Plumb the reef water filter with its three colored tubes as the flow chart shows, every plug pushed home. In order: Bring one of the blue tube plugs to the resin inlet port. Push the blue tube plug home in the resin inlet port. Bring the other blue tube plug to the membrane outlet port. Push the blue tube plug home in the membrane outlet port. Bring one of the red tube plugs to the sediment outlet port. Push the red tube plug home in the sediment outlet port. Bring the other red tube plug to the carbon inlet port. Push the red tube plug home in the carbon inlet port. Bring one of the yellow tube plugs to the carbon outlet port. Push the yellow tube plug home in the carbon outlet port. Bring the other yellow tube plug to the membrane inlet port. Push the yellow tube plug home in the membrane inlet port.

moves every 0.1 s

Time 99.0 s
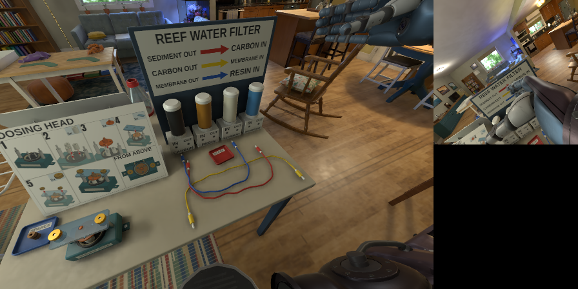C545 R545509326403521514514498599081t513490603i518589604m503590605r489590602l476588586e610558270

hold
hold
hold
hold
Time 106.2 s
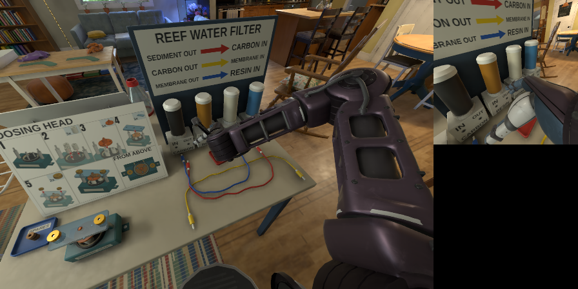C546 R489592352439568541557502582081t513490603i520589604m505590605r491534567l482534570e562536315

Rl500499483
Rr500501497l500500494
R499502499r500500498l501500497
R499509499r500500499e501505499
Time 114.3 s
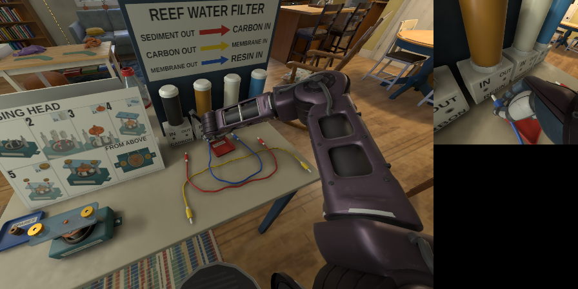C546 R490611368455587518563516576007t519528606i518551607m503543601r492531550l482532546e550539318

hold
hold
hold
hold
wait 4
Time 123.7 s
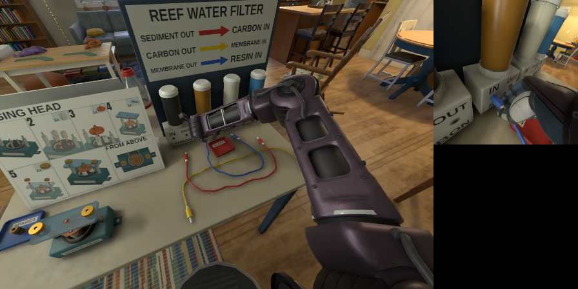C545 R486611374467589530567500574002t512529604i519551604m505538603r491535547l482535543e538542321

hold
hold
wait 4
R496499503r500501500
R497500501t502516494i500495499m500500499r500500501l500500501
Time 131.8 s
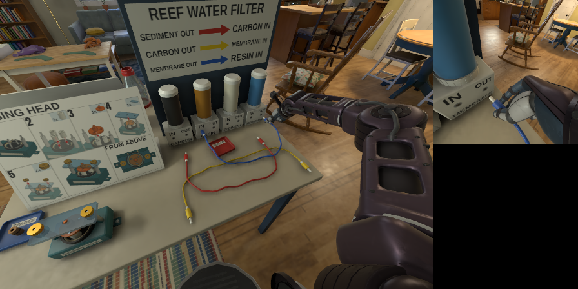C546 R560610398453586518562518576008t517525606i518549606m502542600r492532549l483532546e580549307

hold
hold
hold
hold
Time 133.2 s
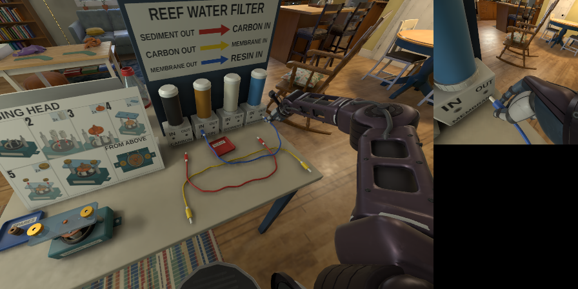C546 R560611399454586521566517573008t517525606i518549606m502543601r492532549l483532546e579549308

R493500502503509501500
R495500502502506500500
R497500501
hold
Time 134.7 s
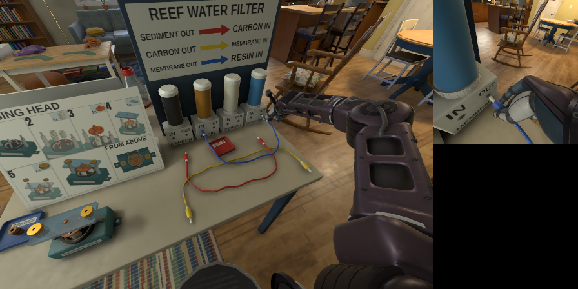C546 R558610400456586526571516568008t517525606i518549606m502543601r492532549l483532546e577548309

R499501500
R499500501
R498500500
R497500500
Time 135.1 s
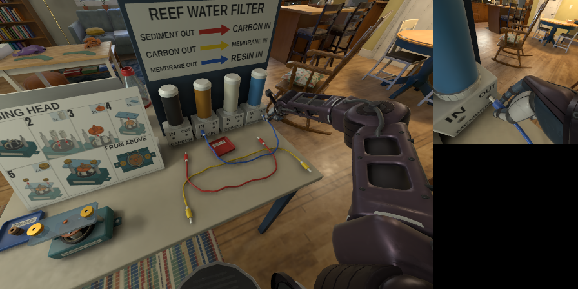C546 R558610401456586526571516568008t517525606i518549606m502543601r492532549l483532546e577549310

R497500500
R498500501
hold
R499500499
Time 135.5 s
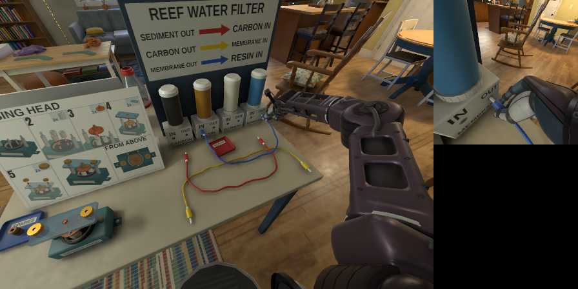C546 R558611402456586526571516568008t517525606i518549606m502543601r492532549l483532546e575549310

hold
hold
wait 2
R498500500
R497500501
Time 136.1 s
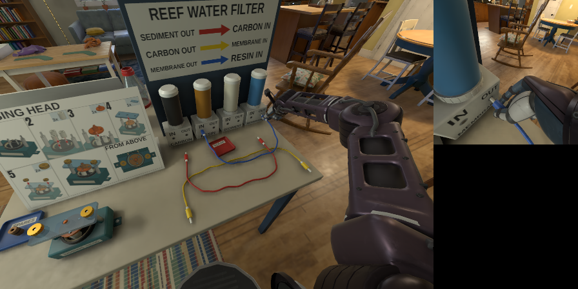C546 R558611403456586526571516568008t516525606i518549606m502543601r492532549l483532546e575550311

R496500502
R496499502500500500500
R496499503
R496500502
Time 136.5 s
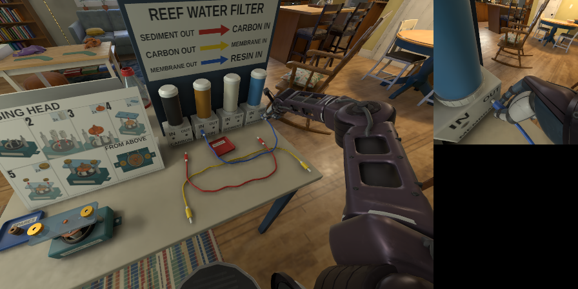C546 R557610404456586526572516568008t516525606i518549606m502542600r492532549l483532546e573550312

hold
hold
hold
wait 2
R497500498t501504500i500496499m501497499
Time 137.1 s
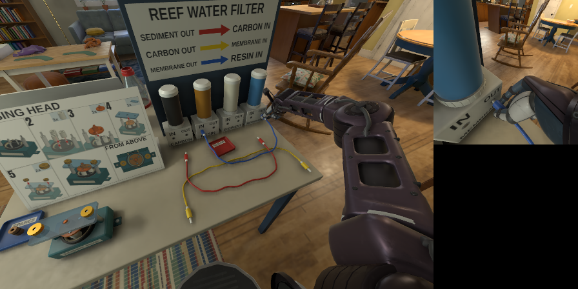C546 R557611404456586526572516568008t516525606i518549606m502542600r492532549l483532546e573550312

R497500497t500499500i500499500m500499500
R496499497t500498500i500502500m499502500
R495499497t499497499i499505500m499505500
R495500496t498495499i500508500m499510502r500500501l500500501
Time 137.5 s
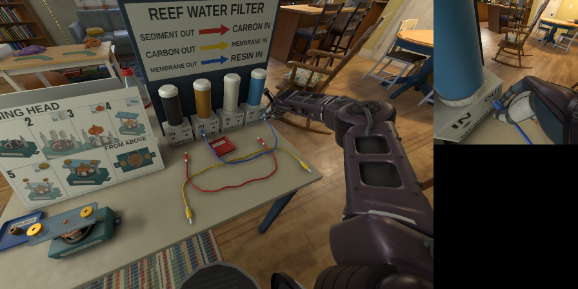C546 R556610404456586526572516568013t516522606i518551606m501545601r492532549l483532546e573550312

R496500496t497497499i501508499m501514504r500500502l500501502
R499500494502498496500t497500499m503514504r500501504l500500502
R502500491504496492500t498502499i502502499m503505502
R504500490506494489500i501499500m503500501l500500501e512497492
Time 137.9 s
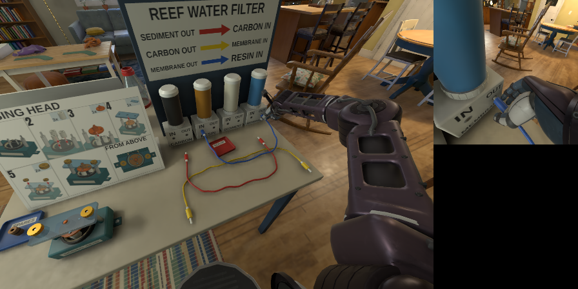C546 R556610402459587528570511570026t513520605i519559605m504559605r492532553l482532548e575549310

R503500491506495490500t499501500i501498500l500500501e510499494
R501500494503497494500r500500501e505500497
R500500497501499498500
R499501498t500501500r500501501l500501501
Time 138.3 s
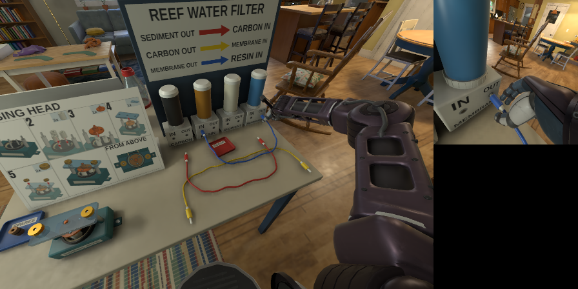C546 R557611400466589530567500574023t513521605i520557605m505557605r492533554l482532549e578549309

hold
hold
Rt500505500i500496500m500495500r500500501l500500501
R500500498t500505500
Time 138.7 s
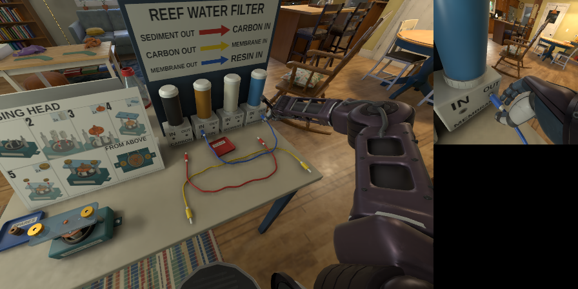C546 R557611400466589530567500574018t513524605i520555605m505555605r492533555l482533550e578549309

R500500497t500505500i500496500m500495500
Rt500505500i500495500m500495500
Rt500505500i499500500m500495500
Rt500500499m500495500
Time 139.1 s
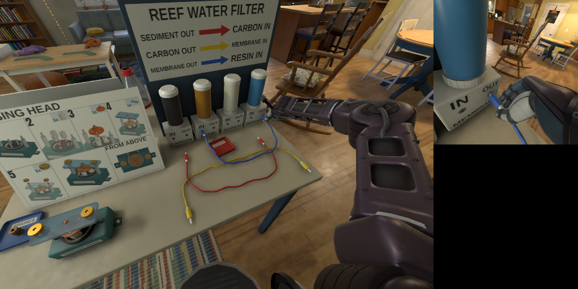C546 R558611400466589530567500574011t513527605i520554606m505549605r492533555l482532550e578549309

Ri500500499m500495500
Rm500495500
Rm500495500
Rt500499500i500501500m500495500
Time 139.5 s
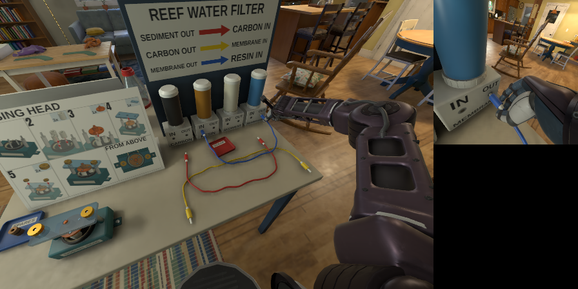C546 R558611400466589530567500574010t513526604i520555605m505543606r492533555l482532550e578549309

Rm500495499
Rt500504500i499498500m500498499
Rt501511497i499494499m499496497r500500498l501501498
hold
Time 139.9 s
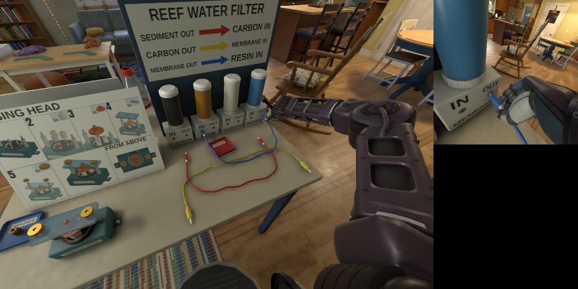C546 R558611400466589530567500574007t513528604i520553605m505541605r492533554l482533549e578549309

Rt501511497i500494499m499495497r500500497
R499500499t501512496i499494498m500494497l500500498
Rt501514495i499492497m500493496r500500498l500500498
R498500499t501515495r500500498
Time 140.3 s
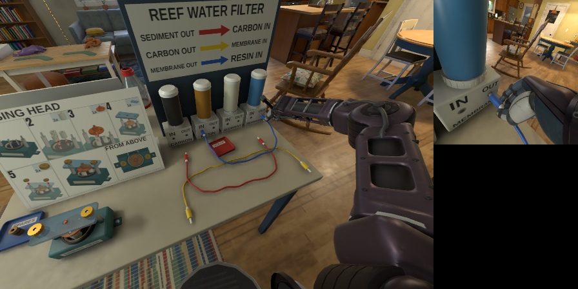C546 R558611400466589530567500574005t513529604i520553605m505540605r492533552l482533547e578549309

R498500500r500500498l500500498
R497500500t501516494i499492498m499492496r500500498
R497500501t502519493i499491497m499491495r500500498l500500498
R496500503t502521492i499490497m499490495r500501498
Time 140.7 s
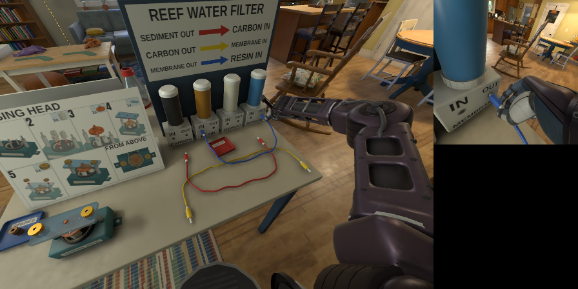C546 R558611401466589530568500574005t513529604i520552605m504540604r492533549l482533545e577549309

R495500504l500501498
R494500504
R494500505i499491497r499501499
R493501506t503522491i499491497l500501499
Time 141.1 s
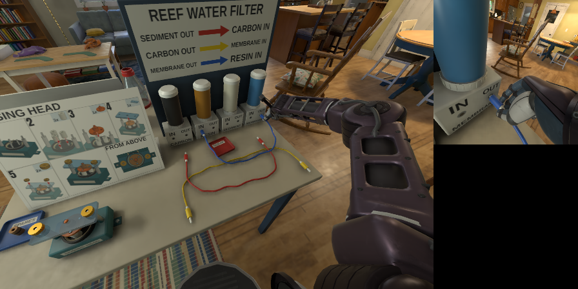C545 R557611402467589530568501574004t512528604i520550604m505538604r492535548l482534543e575549311

R492500506
R492500506
R493500504t503523491m499492495r500501499
R493499504
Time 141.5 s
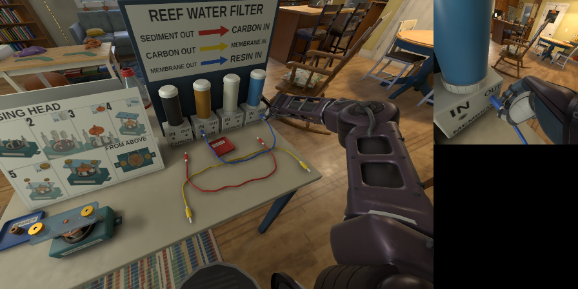C545 R557611404467589530568501573003t513527604i519550604m505537604r491535547l482535543e574550312

hold
R492499504
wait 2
R494499502t502522492i499494498m499495497l500500501
R496500500t501511496i500499500m500506500r500500503l500500502
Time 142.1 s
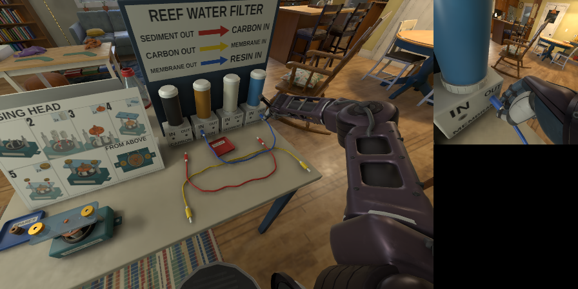C545 R557611404467589530568500573003t512527604i519549604m505537603r492536547l482535543e574550312

R498500498t500499499i500506501m501516502r500498507l501498505
R500500497t500494500i501508501m500520502l501498506
R501500497t500493501i501507501m500519502r500499503
R502500495t501493501m499509501r500500502l500499503
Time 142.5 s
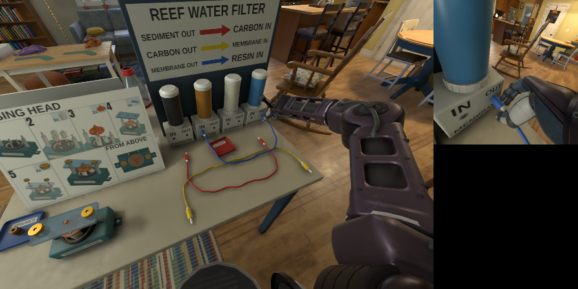C546 R558612402466589530567500574023t512522605i520557605m506557605r492534553l482533549e576550310

Rt500497500m500503500r500500502
R500498495t501500500i499500500l500500501
R500490493t500501500i500499500
R501481489
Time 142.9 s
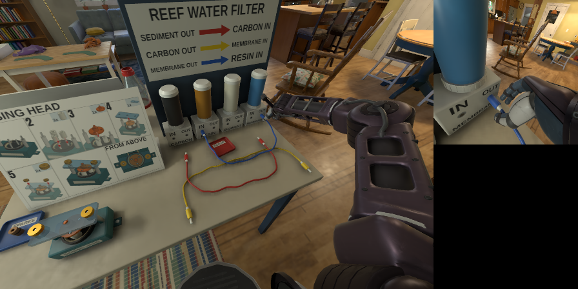C546 R558609401466589530567500574025t513521605i520558606m506558605r492534555l482533550e578548309

R501478482500500501500
R499480474499500503500
R497488463499500505500
R494496455498500506500
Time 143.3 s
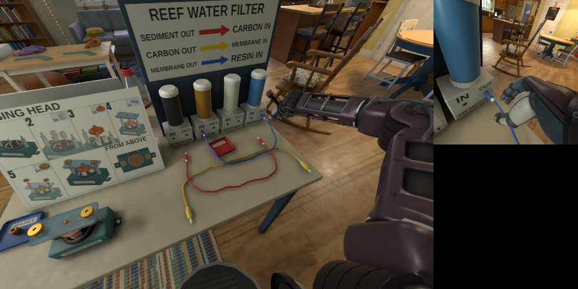C546 R558602389462588530568504574024t513521605i520557606m506558605r492534555l482533550e587544302

R493502453498500507500
R493505456498500506500
R494513464498500505500
R496521473499500504500
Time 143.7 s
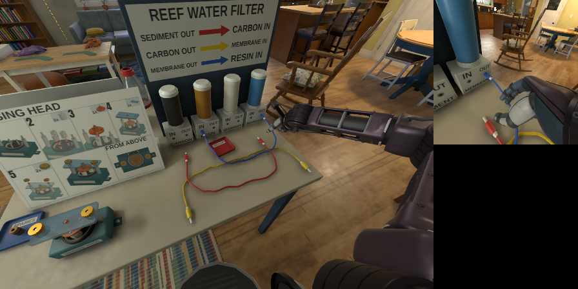C546 R555605373455585529567511573024t513521605i520557606m506558605r492534555l482533550e597546292

R497524482499500503500
R498521488
R498513493
hold
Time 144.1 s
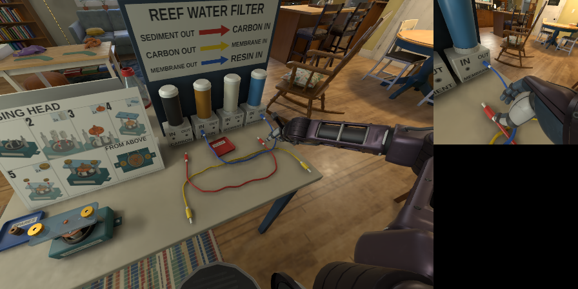C546 R555612369454584528567513573024t513521605i520557606m506558605r492534555l482533550e599550290

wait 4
R500500500
hold
hold
hold
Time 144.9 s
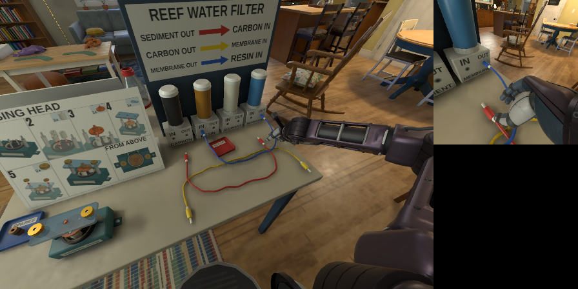C546 R555612370454584528567513573024t513521605i520557606m506558605r492534555l482533550e599550290

Rt505486500i498496500m498495501r500499496l500499497
Rm498491497
R499501499l500499497
Ri499496500m500491496r500499497l501500498
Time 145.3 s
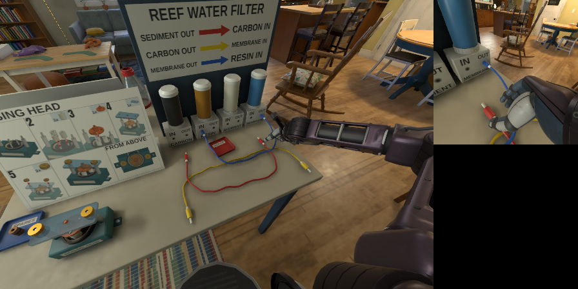C546 R555612370454584528567513573031t517508605i518554606m504550603r492533552l482532547e599550290

Ri500496500m500493497
Ri500496500m500493497r500499498
Ri500495499m500493497
Ri499494499m500494497
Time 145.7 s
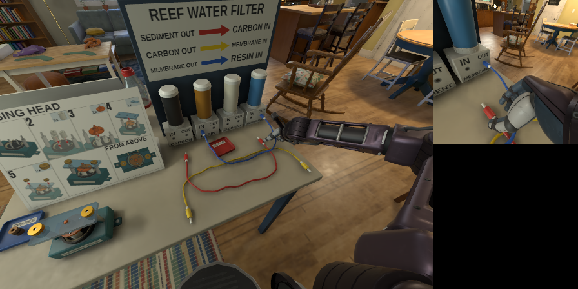C546 R555612370454584528567513573025t518507605i518548605m504541599r492532550l482532546e599550290

Ri499494499m500495498
hold
hold
hold
hold
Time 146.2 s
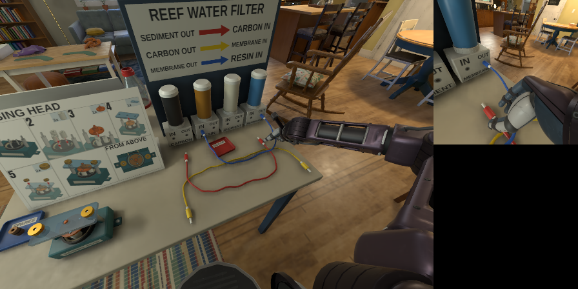C546 R555612370454584528567513573021t518507605i517543604m504537598r492532550l482532546e599550290

R495506503500501500500
R491512508500502501500
R491517509
R494517507500501500500
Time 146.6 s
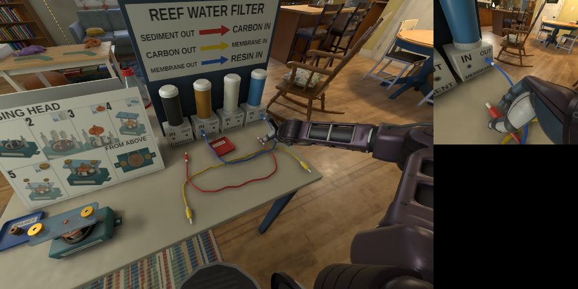C546 R553617373454584528568514572021t518507605i517543604m504537597r492532550l482532546e596551294

R496515504
R497512502
hold
hold
R499502499i501502500
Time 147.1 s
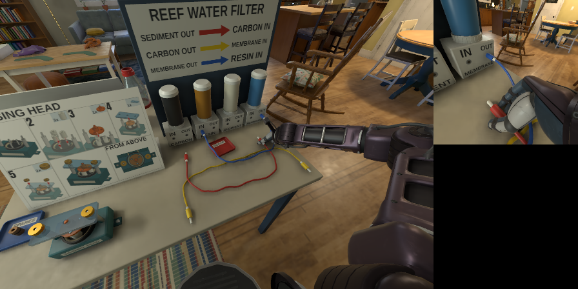C546 R552620374454584529569513572020t518507605i517543604m504537597r492532550l482532546e594553296

Ri501503500
Rm500501501
Ri501504501m500502501
Ri500503501m500503502
Rt498511501i499500501m500504503
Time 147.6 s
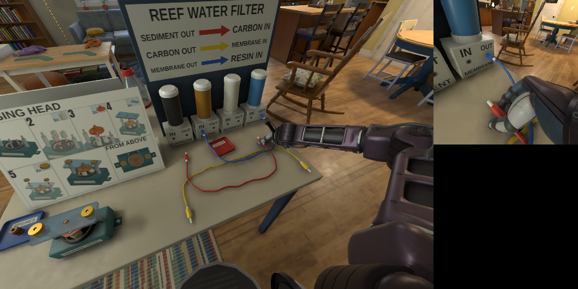C546 R552621374454584529569513572021t518507605i518545604m504537597r492532550l482532546e594553297

Rt497508501i499496499m500504503
Rt497508501i499496499m500504503
Rt499509500i499496499
Rt499509501
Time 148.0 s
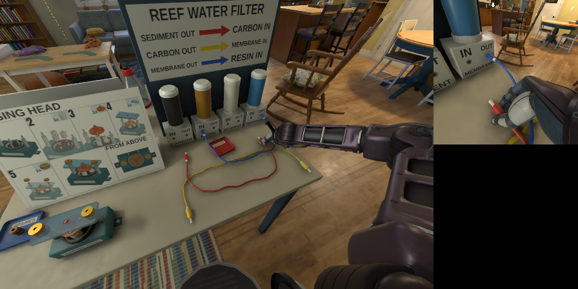C546 R552620374454584529569513572011t515516606i517542604m504538598r492532550l482532546e594553297

Rt499510500i500499500
Rt499512499i501500500m500503502
Rt501516498i501501500m500502502
Rt502516497i501501500m500501501
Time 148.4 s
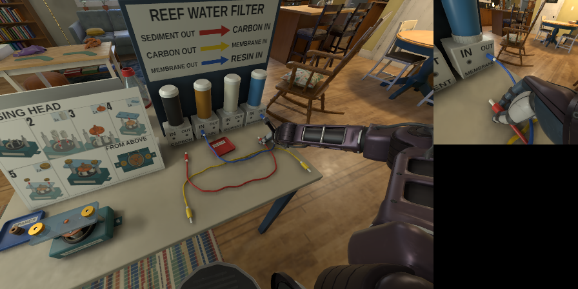C546 R552620374454584529569513572010t515519607i518545605m504539598r492532550l482532546e594553297

Rt503516497i501501500
Rt503517497i501499499
Rt502517496i500496498
Rt502517496i499493497
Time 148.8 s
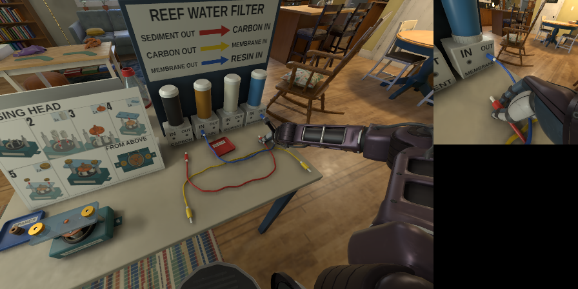C546 R552620374454584529569513572008t519523606i519548605m504539598r492532550l482532546e594552297

hold
hold
R498501504
R496499508
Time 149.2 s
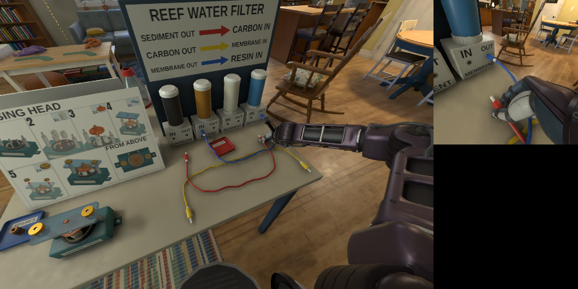C546 R551620376454584529569513571008t520523606i519548605m504539599r492532550l482532546e593552297

R494498512
R493498513t495517496i498496499
R492497514499499500500t493519495i498496500
R492495516499498499500t493520494i498496500
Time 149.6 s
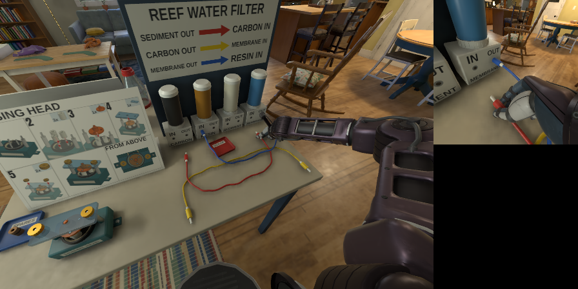C546 R549619381454584527568514572008t517526606i517550607m504543601r492532550l482532546e589552301

R492488515498497499500t494520493m500498499
R491483511498497499500t496520493i500494498
R484482504498497498500t498520493
R476485498497497498500
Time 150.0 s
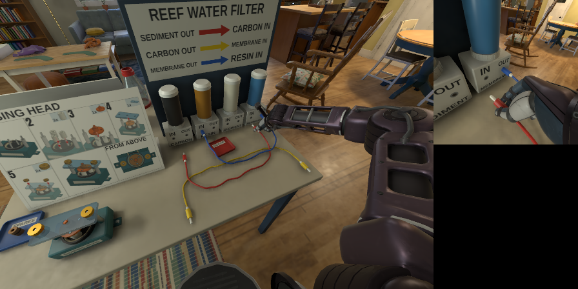C546 R544613385454586523565515574008t516529605i517552607m504547602r492532550l482532546e585549304

R467490495497497499500
R464495495498498499500
R472498501499498499500
R483500506
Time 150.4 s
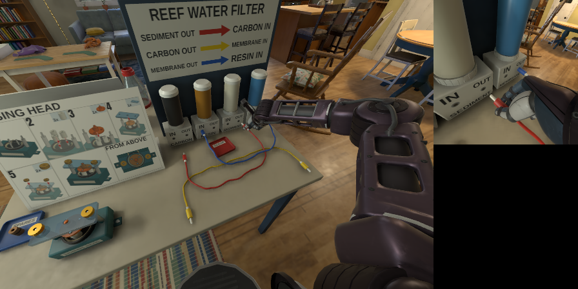C546 R532611385455587519563516576008t516529605i517552607m504547603r492532550l482532546e579547308

R493500505
hold
hold
hold
hold
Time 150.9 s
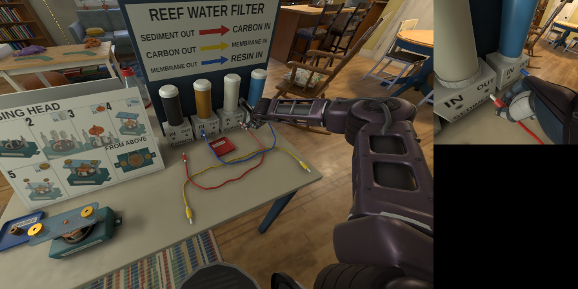C546 R531611386455587519563516576008t516529605i517552607m504547603r492532550l482532546e577547310

R497501499497507499500e490494505
R494501500495513498500
R492500503495514498500
R494500504496510498500
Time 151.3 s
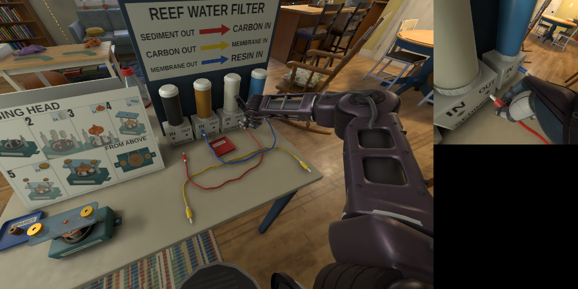C546 R529611387459589520574519564008t516529605i517552607m504548603r492532550l482532546e571545312

hold
hold
hold
R499500499
hold
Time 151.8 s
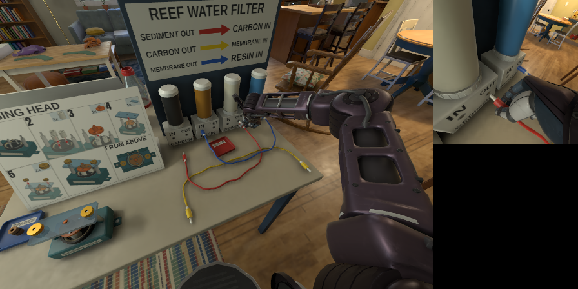C546 R529611388461590520576519563008t516529605i517552607m504548603r492532550l482532546e568545314

hold
hold
hold
hold
hold
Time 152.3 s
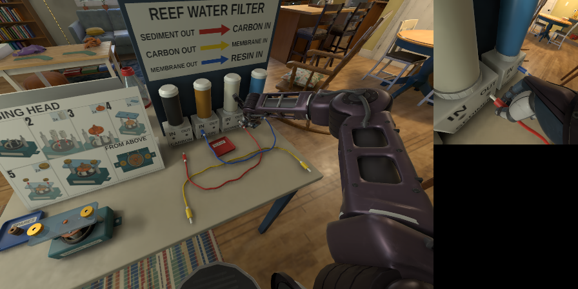C546 R529611388461590520576519563008t516529605i517552607m504548603r492532550l482532546e568545314

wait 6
R499501499
R498501500
R498501501
R498500501
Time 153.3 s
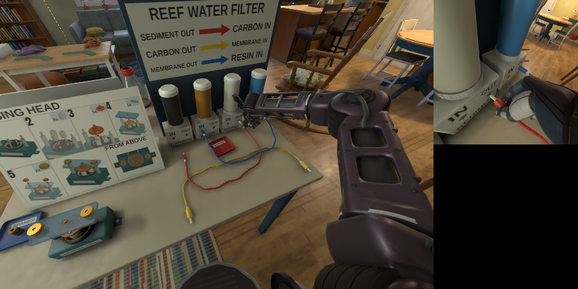C546 R529611388460590520576519563008t516529605i517552607m504548603r492532550l482532546e568545314

R498500501
R498500501
R498500501
R499500501
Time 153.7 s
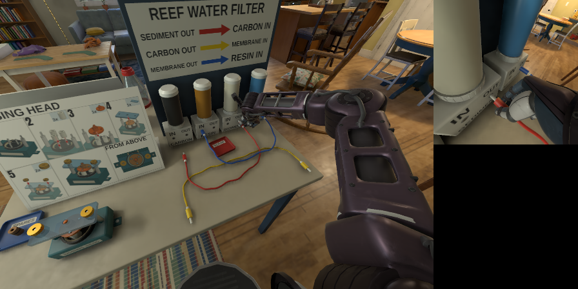C546 R528611389460590520575519563007t516529605i517552607m504548603r492532550l482532546e567545314

R499500500
hold
hold
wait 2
R499500500
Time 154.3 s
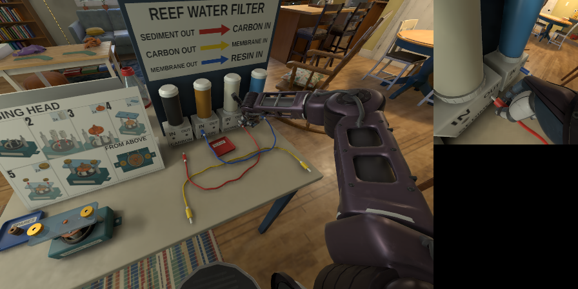C546 R528611390461590520576519563007t516530605i517552607m504548603r492532550l482532546e566545315

R498500502
R497500503
R496500503
R496500503500500500500
